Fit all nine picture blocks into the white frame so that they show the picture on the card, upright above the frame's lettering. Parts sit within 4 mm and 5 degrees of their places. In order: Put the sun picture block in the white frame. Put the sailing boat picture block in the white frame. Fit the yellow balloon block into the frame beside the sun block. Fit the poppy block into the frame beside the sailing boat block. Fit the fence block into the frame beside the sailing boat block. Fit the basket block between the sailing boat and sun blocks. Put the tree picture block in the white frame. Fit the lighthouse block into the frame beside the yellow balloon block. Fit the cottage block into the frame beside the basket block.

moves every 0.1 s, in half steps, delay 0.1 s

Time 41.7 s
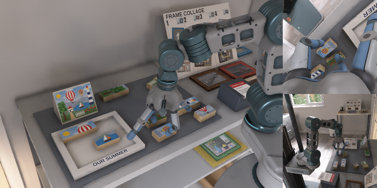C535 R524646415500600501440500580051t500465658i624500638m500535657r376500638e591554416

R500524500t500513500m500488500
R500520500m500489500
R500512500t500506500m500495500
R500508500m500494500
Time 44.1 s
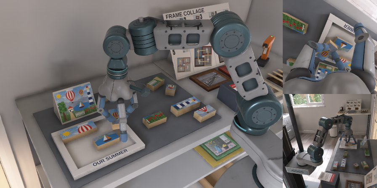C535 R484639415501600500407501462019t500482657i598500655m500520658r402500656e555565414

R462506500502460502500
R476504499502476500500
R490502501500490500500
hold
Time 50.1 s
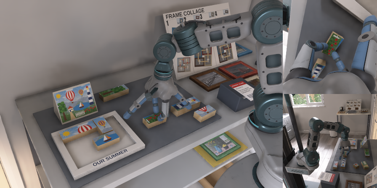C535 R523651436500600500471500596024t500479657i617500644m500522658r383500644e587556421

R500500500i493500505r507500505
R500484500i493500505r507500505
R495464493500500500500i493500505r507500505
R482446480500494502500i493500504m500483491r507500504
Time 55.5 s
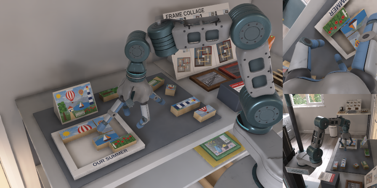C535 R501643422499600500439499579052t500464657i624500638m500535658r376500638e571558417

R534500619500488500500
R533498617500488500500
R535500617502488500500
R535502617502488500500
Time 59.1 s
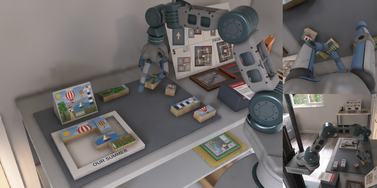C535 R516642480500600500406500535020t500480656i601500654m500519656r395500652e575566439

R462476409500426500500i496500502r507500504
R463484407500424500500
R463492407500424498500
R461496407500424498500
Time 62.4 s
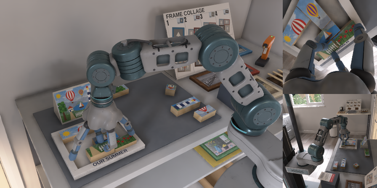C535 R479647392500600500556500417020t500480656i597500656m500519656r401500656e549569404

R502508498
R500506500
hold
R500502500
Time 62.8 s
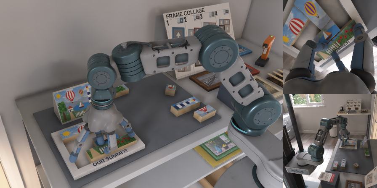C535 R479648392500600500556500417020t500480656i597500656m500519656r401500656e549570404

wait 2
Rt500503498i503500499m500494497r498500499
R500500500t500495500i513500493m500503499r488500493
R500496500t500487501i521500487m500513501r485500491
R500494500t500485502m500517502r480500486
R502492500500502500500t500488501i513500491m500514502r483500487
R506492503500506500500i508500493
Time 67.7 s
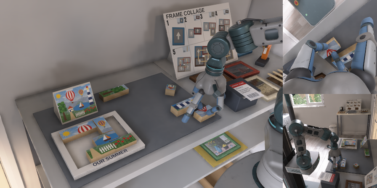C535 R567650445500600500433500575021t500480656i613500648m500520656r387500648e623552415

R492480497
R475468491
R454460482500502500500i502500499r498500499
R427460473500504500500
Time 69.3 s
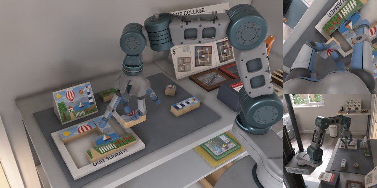C535 R496638418501600500441501580020t500481656i609500651m500520656r391500650e566560415

R386508456502504502500
R398506460500504502500
R415506468500504502500
R442504481
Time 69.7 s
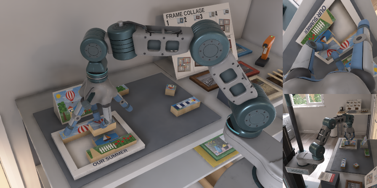C535 R472639408501600500443501582020t500481656i609500651m500520656r391500650e543569409

R465502488
R485500494
hold
hold
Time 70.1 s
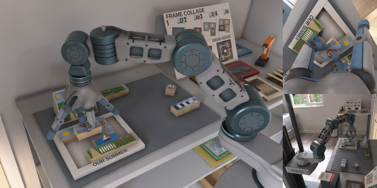C535 R463640405500600500444500583020t500481656i609500651m500520656r391500650e535574406

hold
hold
R500502500502500500500t500509496m500485493
R500504500502500498500t500508497m500487494
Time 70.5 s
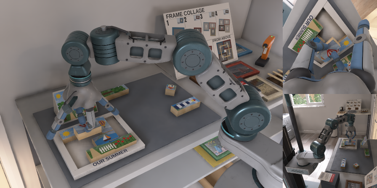C535 R463640405500600500444500583020t500481656i609500651m500520656r391500650e535574406

R500508500502500498500m500488494
R500510502502500498500t500507498m500489495
R502510500
R500510500t500506497m500490495
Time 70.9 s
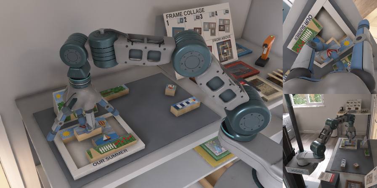C535 R463641405501600501444500583020t500481657i609500651m500520657r391500650e534574404

R500510500
R500510502t500506497m500490496
R502510502
R504510504
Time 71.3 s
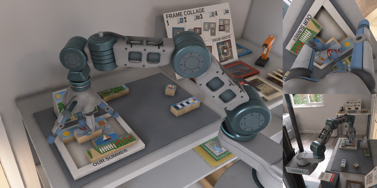C535 R463644405501600502444499583020t500481657i609500651m500520657r391500650e534575404

R502510502
R500510502
R500510500
R500510500
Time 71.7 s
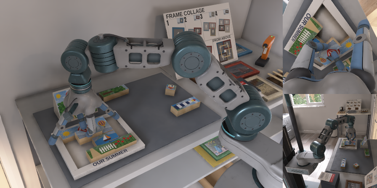C535 R463646406501600502444499583020t500481657i609500651m500519657r391500650e534575405

R500510500
R500510500
R500508502
R500500500
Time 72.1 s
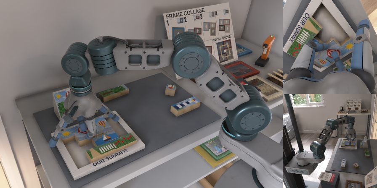C535 R463648406501600502444499583020t500481657i609500651m500519657r391500650e534575405

hold
hold
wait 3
R502498502t500505498m500491496
Rt500500499i504500497m500498498r496500497
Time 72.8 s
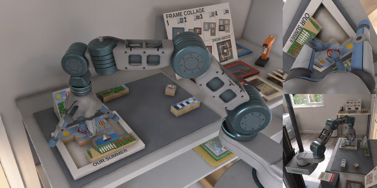C535 R463648406501600502444499583020t500481657i609500651m500519657r391500650e534575405

R500494500t500489501i506500496m500510500r494500496
R500490500t500482501i512500490m500518501r488500490
R500476502t500483501m500518501
R499460510i509500492r491500492
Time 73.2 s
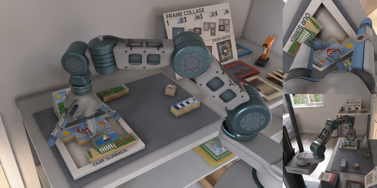C535 R463647406501600502444499583036t500472657i614500647m500526657r386500647e534575405

R493442525500502500500
R489432541500506500500i504500497m500502500r496500497
R488438547500508500500
R491460545500506500500e470480464
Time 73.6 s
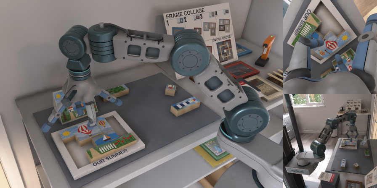C535 R462635411501600501446499584057t500462657i623500639m500538657r377500639e533573405

R496478538500506500500e469484454
R501492524e477490455
R507500509e492494469
hold
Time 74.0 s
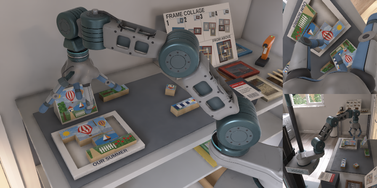C535 R460628419501600500449500586057t500462657i624500638m500538657r376500638e527571398

hold
hold
hold
hold
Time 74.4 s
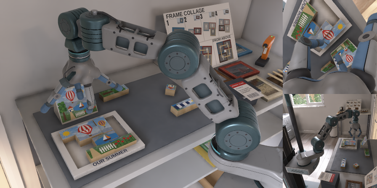C535 R461629419501600501449500586057t500462657i624500638m500538657r376500638e527571396

R500496500
R500492498
hold
hold
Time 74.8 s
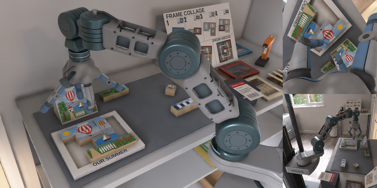C535 R461628419501600501449500586057t500462657i624500638m500538657r376500638e528570396

hold
hold
R501498508500502500500
R505498529500504502500
R507500557502508502500e511504542
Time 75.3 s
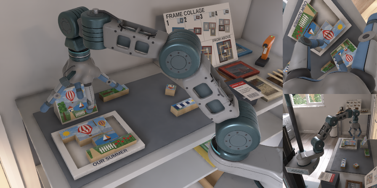C535 R461628420500600501450500586057t500462657i624500638m500538657r376500638e528570397

R512500582502512504500e517504562
R522498605501516506500e521506577
R529496616503518506500e533508580
R538496623503518506500e540510583
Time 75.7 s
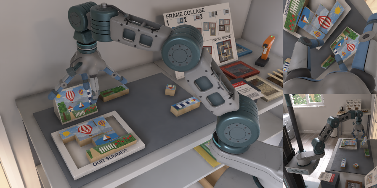C535 R464628438497600502458497591057t500462657i624500638m500538657r376500638e532571412

R544496622503518506500e547512582
R547496612503518506500e549512576
R547496596501516506500e548508568
R543498576501512506500e544506554
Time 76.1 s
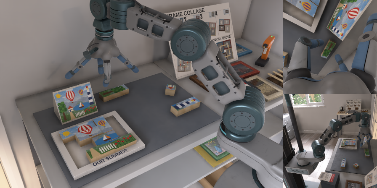C535 R472628460494600505469493595057t500462657i624500638m500538657r376500638e539573424

R532498552502508504500e532506536
R517496526502504502500
R505498509
hold
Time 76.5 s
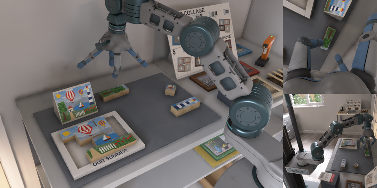C535 R479627472491599506476492597057t500462657i624500638m500538657r376500638e546574432

hold
hold
R500508500
R500518500
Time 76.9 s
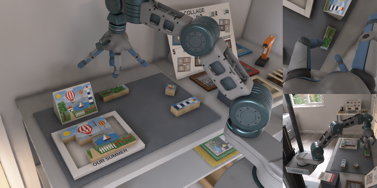C535 R479627472491599507476491597057t500462657i624500638m500538657r376500638e546573432

R502538502496502496500
R500556500495502493500
R498568500493500491500
R500566502491500491500e486546531
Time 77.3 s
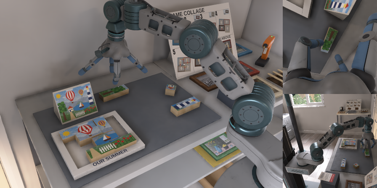C535 R479637472495600504476495597057t500462657i624500638m500538657r376500638e546577434

R500550502493500493500e487540527
R500532502495500495500
R502512500498500498500
R502504500
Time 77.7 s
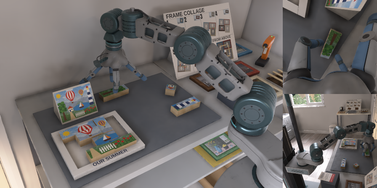C535 R479646472500600500476500597057t500462657i624500638m500538657r376500638e543584439

hold
hold
R500512500t500506500m500495500
R500524500t500512500m500489500
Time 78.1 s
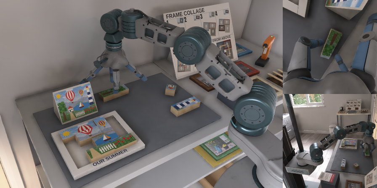C535 R480646472500600500476500597057t500462657i624500638m500538657r376500638e543584439

R500526500t500512500m500488500
R500518500t500512500m500488500
R498510500t500511500m500488500
R500506500t500502499m500497499
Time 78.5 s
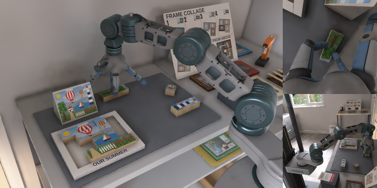C535 R480651472500600500476500597032t500475658i624500638m500526658r376500638e544585439

Rt500508497i498500502m500489496r502500502
Rt500510496i495500504m500487495r505500504
Ri494500505m500486495r506500505
Rt500510496i494500505m500486494r507500505
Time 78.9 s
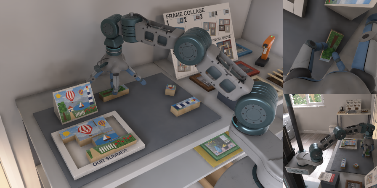C535 R479650472500600500476500597027t500478658i621500641m500523658r379500641e544585439

Rt500511495i493500505m500485493r507500505
Ri493500505m500483493r507500505
Rt500512495i493500505m500482492r507500505
Rt500513494i493500505m500481491r507500505
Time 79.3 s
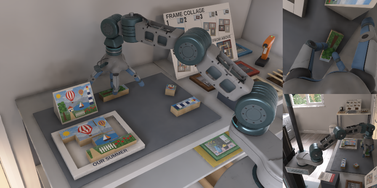C535 R479650472500600500476500597026t500478658i612500647m500523658r388500647e544585439

R500504500t500514494i493500505m500480491r507500505
R500498500i493500504m500480490r507500504
R500480500i494500504r508500504
R500460500500500500500
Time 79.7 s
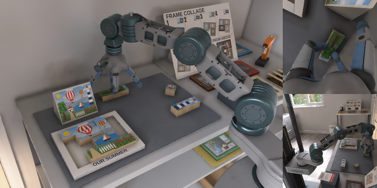C535 R479649472500600500476500597020t500482657i605500652m500520657r396500653e544585439

R498442498i496500502r506500503
R498432496500496500500i499500500
R497426492502492502500
R493422471503480506500i498500501
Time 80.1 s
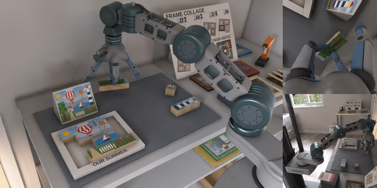C535 R479636471499600501473499596020t500482657i602500654m500520657r402500655e542582437

R490424448505468513500i496500502e512414435
R484440430508456515500e524402420
R482458417510450515500e535426428
R482472415512444514500
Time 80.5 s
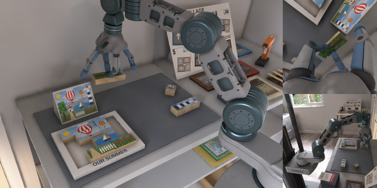C535 R475623458489599505447490584020t500482657i598500656m500520657r402500656e547566424

R478482401517432512500
R470492380519422510500
R467498373520420504500
R468502375519420496500
